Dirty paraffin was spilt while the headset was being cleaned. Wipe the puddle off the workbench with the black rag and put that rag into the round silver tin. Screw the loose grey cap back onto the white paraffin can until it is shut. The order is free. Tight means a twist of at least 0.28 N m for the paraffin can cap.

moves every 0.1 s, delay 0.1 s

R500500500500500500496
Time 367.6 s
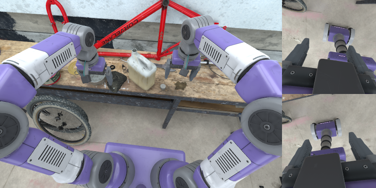C561 R537626339500600500599500489094e559561268 L451630336500600500599500488094e430560265

R496502507501497501500
R490506518502491502490
R485509530503486503500
R480511539504482504494
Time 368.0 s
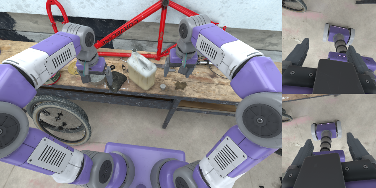C561 R534628345498600502600502498084e558562271 L451630336500600500599500488094e430560265

R478513543505480504500
R477513543506480503494
R477513543507480503500
R477513543507479503494
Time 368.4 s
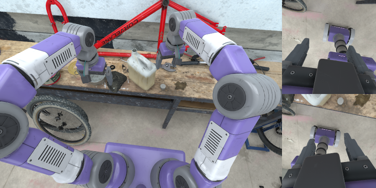C561 R524633363491599508596506528072e553568286 L451630336500600500599500488094e430560265

R477513543507479503500
R477513543508480503496
R477516541508480502500
R477521536508480502500
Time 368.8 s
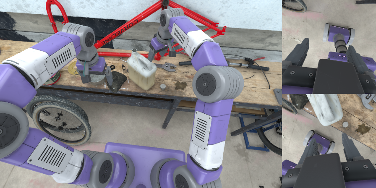C561 R513640384483597514580505560062e545584304 L451630336500600500599500488094e430560265

R480523528508483502500
R485522519507487501500
R491514510504492500500
R496505504502497500500
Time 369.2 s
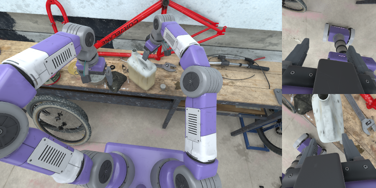C561 R506649393478596518566501576062e542593311 L451630336500600500599500488094e430560265

hold
hold
R499501500
R496508504500501501500
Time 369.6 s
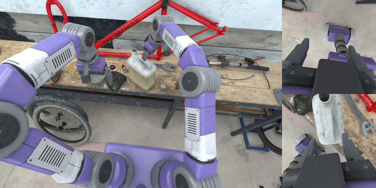C561 R506649393478596519565500576062e542593311 L451630336500600500599500488094e430560265

R492516508501502501497
R490521511501502501500
R490521511501502501500
R492521508
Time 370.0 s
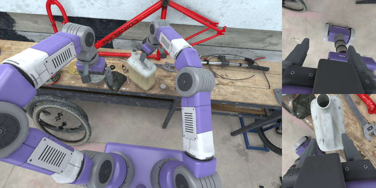C561 R502658397477595521567500574059e539598314 L451630336500600500599500488094e430560265

R495519505
R497518504
R497516503
R498509502
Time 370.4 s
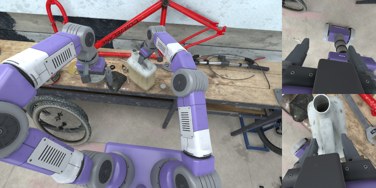C561 R500665399477595521568500574059e537602316 L451630336500600500599500488094e430560265

hold
hold
R500500499500501500460
R500500500500501500460
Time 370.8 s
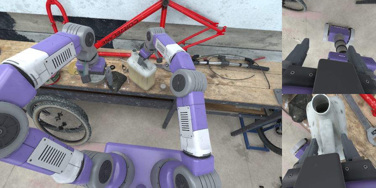C561 R500666400477595521568500573059e537603316 L451630336500600500599500488094e430560265

R500500500500500500460
R500500500500500500460
R500500500500500500460
hold
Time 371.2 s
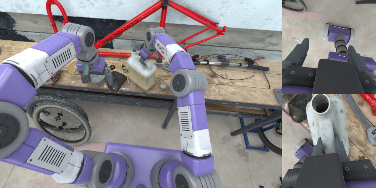C561 R500666399477595521568500573022e537603316 L451630336500600500599500488094e430560265

hold
hold
hold
hold
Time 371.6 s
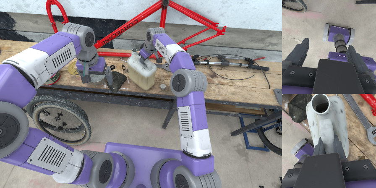C561 R500666400477595521568500573022e537603316 L451630336500600500599500488094e430560265

R500497499500497500500
R500495498500495500500
R500494497500493500500
R499494496501491500500
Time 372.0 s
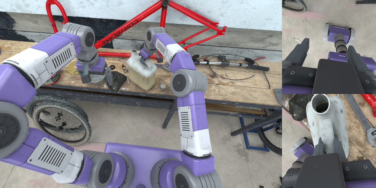C561 R500666398476595519563500578022e537603316 L451630336500600500599500488094e430560265

R499496496501491501500
R500497495500491501500
R501497495500491500500
R500497496501492500500
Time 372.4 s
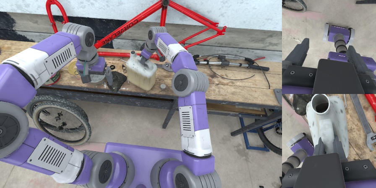C561 R500666397474595516553501585022e539604316 L451630336500600500599500488094e430560265

R500495496501492501500
R500495495500491501500
R500496495500491501500
R500499496501492501500
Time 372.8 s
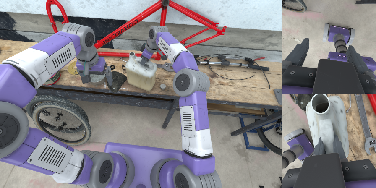C561 R499665395471595512541501591022e540604317 L451630336500600500599500488094e430560265

R500501497501494501500
R500503497501496501500
R500502498500498501500
R500499499500499500500
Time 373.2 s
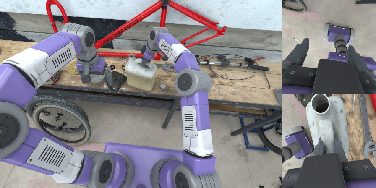C561 R500666394470595511533500594022e541604317 L451630336500600500599500488094e430560265

hold
hold
R500500500500500500538
hold
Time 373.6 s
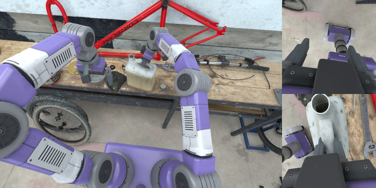C561 R499666394470595510532500595022e541604317 L451630336500600500599500488094e430560265

hold
hold
hold
hold
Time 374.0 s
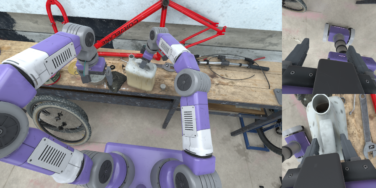C561 R499666394470595510532500595060e541604317 L451630336500600500599500488094e430560265

hold
hold
R506489498
R512478496
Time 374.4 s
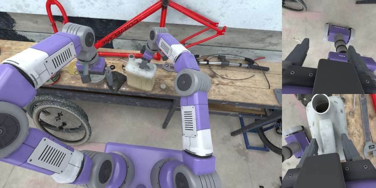C561 R500666394470595510532500595060e541604317 L451630336500600500599500488094e430560265

R519474493500503501500
R526476490501506501503
R534484487502511501500
R538494485502515502500
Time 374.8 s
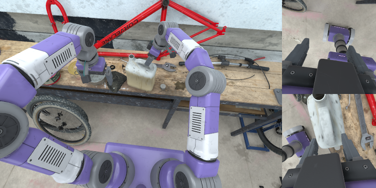C561 R512655389470594515541498591060e552592309 L451630336500600500599500488094e430560265

R540499484502517503500
R540500484502517503505
R541502484502517503500
R540506484503517504500
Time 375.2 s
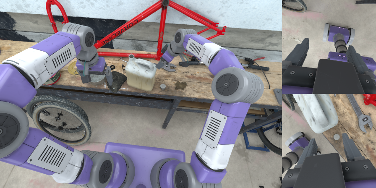C561 R529655382471592526564498577065e564581297 L451630336500600500599500488094e430560265

R537517485503516505500
R532530488502514504500
R519541495501510503500
R506548501
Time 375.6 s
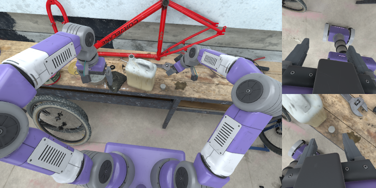C561 R542664378472589535578499563065e570578291 L451630336500600500599500488094e430560266

R498551503500501500500
R496551504
R495550504
R495548504
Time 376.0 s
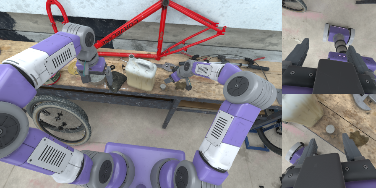C561 R541690379472589536579500561065e572590302 L451630336500600500599500488094e430560265

R496540503
R497530502
R499516501
hold
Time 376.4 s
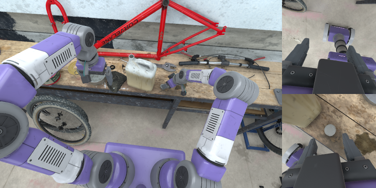C561 R540703380472589536579500561065e571599307 L451630336500600500599500488094e430560265

R500500500
hold
R499501501
R497508505
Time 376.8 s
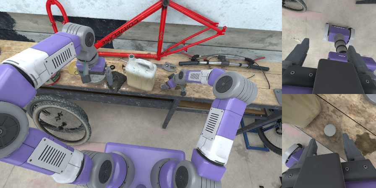C561 R540703380472589536579500561065e571599308 L451630336500600500599500488094e430560265

R495516508
R494521510
R494522510500500500497
R494521509501500500497
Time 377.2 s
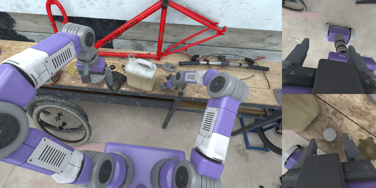C561 R538711384472589536579500561065e570604311 L451630336500600500599500488094e430560265

R494519508
R495517506
R497514504
R499508502
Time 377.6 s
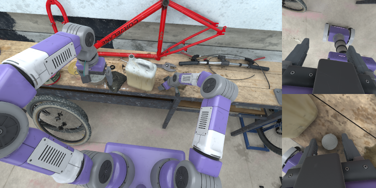C561 R535719387472589536579500561062e567612315 L451630336500600500599500488094e430560265

hold
hold
R500500500500500500460
R500500501500500500460
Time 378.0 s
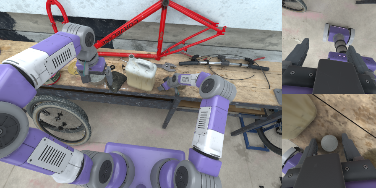C561 R535720387472589537579500561062e567614316 L451630336500600500599500488094e430560265

R500500500500500500460
hold
R500500500500500500460
R499500500500500500490
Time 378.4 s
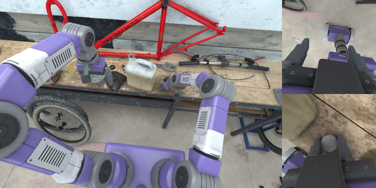C561 R535720387472589537579500561039e567614316 L451630336500600500599500488094e430560265

R499500500500500500490
R500500500500500500490
hold
hold
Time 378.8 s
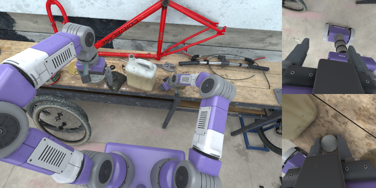C561 R535720387472589537579500561039e567614316 L451630336500600500599500488094e430560265

hold
hold
hold
R501485500
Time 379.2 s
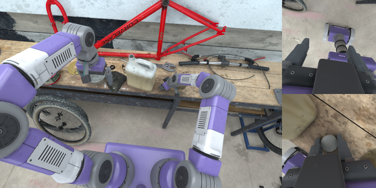C561 R535720387472589537579500561039e567614316 L451630336500600500599500488094e430560265

R502469500
R502456499
R503450498
R501447499
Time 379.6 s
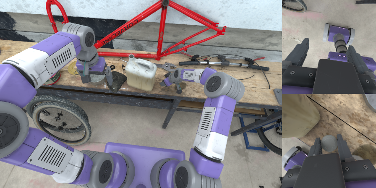C561 R536705387472589537579499561039e567605313 L451630336500600500599500488094e430560265

R499447500
R496447502
R493447502
R492447502
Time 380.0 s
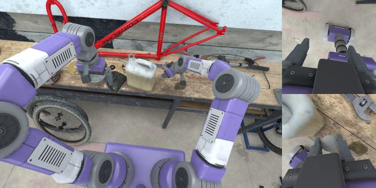C561 R535679387472589537579499561039e566588303 L451630336500600500599500488094e430560265

R491448503
R489448504
R486449504
R477455506
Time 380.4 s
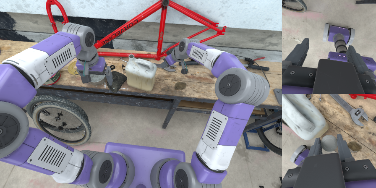C561 R530656389472589537579500561039e562580298 L451630336500600500599500488094e430560265

R467464509
R457478512
R451490514
R449499515
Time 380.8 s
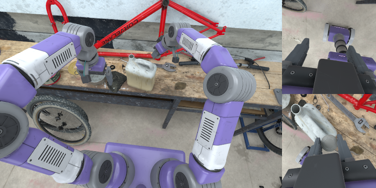C561 R512644393472589536579500561039e551581301 L451630336500600500599500488094e430560265

R449502514
R448503514
R450503513
R458503511
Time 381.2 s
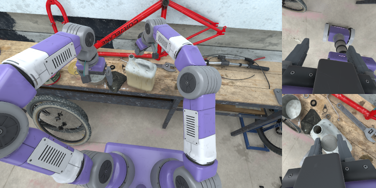C561 R489646399472589536579500561039e534590309 L451630336500600500599500488094e430560265

R469502509
R484501505
hold
hold
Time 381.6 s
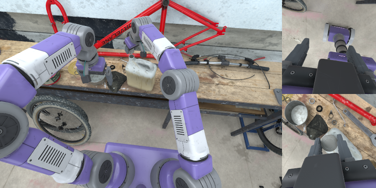C561 R481646402472589537579499561039e527596312 L451630336500600500599500488094e430560265

hold
R500500500
R500505499
R501513498
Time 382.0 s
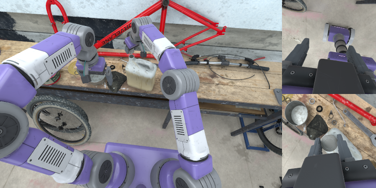C561 R481646402472589537579500561039e527596312 L451630336500600500599500488094e430560265

R502517498
R501516498
R500513499
R500511500
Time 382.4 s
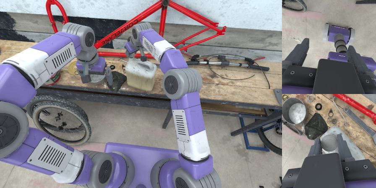C561 R481654401472589537579500561039e529596312 L451630336500600500599500488094e430560265

R500511500
R500511500
R500508500
hold
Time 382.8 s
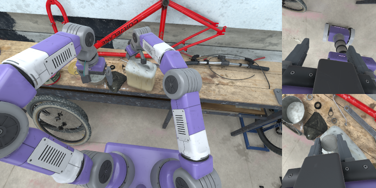C561 R481658401472589537579500561039e529596312 L451630336500600500599500488094e430560265

hold
hold
R500502500499500500519
hold
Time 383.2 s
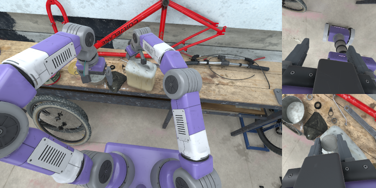C561 R481658401472589536579500561039e529597312 L451630336500600500599500488094e430560265

hold
hold
hold
hold
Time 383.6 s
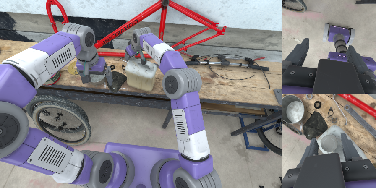C561 R481658401472589536579500561058e529597312 L451630336500600500599500488094e430560265

hold
hold
hold
R508494492500498500500 L504502509500488500497
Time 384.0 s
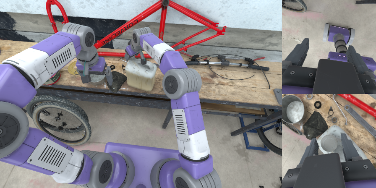C561 R481658401472589536579500561058e529597312 L451630336500600500599500488094e430560265

R516489485501495501500 L509503519500474500493
R523490486501488503500 L513503525500467500500
R526496490501481503500 L514504527500464500490
R526498494502477504500 L514505528500462500500
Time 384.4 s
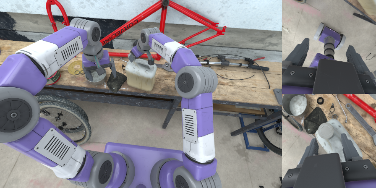C561 R489655396465588533570501571058e538590310 L455631345500600500596500528086e432561273

R525499495503477505500 L514505528500462500496
R525503494504478507500 L514504528501462500500
R523507494505481508500 L514504528501462500496
R518513496505487508500 L514505528501462500500
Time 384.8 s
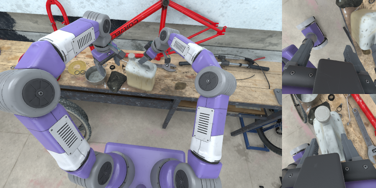C561 R501656393447581523540501592058e558595310 L462633359500600500559500581076e438565288

R511518497504493508500 L513505528500462500496
R506520498503498507500 L513504528500462500500
R504518499502500506460 L513504528501462500497
R503511499501500504460 L513506528501462500500
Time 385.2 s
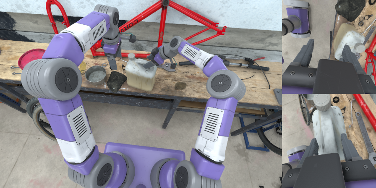C561 R505664392437574523534500594058e568601310 L468635371500600500504500600069e447571300

R501503500501500501460 L514507528500462500500
R500500500500500500500 L514509529501462500500
R500500500500500500460 L514513529501462500497
R500500500500500500472 L514518530500462500500
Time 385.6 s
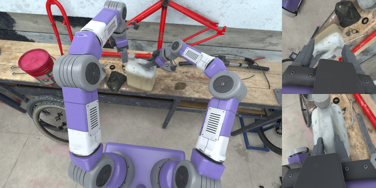C561 R505665392436573524534500594022e569602310 L473639382500600500455500589066e454577308

L515521530500463500500
L513521526501468500500
L509517520501475500500
L505509511501486500500
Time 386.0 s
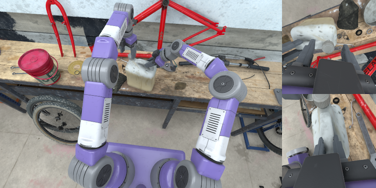C561 R505665392436573524534500594022e569602310 L479647394500600500416500555066e464593320

hold
L500500500
hold
L501501501
